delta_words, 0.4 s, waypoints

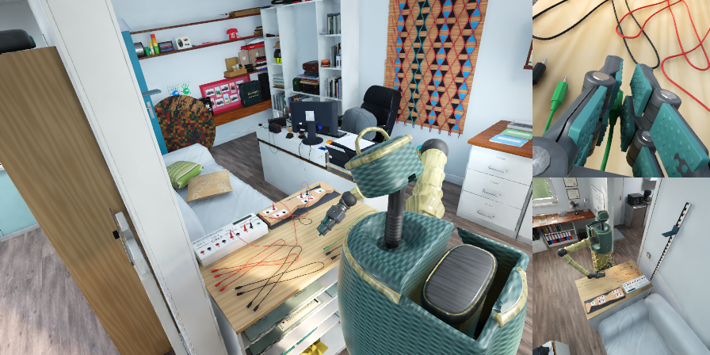R 162 1057 1274, -74 45 -50, -56 -1 83, 11. Base. Camera 1954, -6 48 88, 99 13 0

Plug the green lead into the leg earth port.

R right 23 up 59 away 142 tipaway 13 cw 5 tipright 23 close 11 B500500500
